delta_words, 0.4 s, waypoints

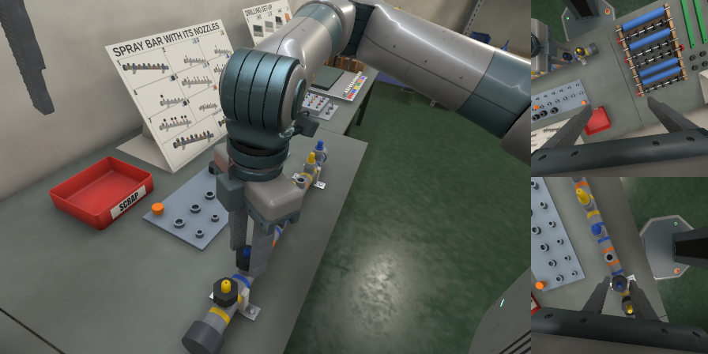R 11 376 289, 1 100 0, 57 0 -83, 45. L -258 151 237, 0 100 0, -63 0 -78, 128. Base. Camera 470, 6 61 79, 99 -10 0

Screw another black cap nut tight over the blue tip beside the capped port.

R right 0 tipaway 0 close 45 L right 0 tipaway 0 B500500500
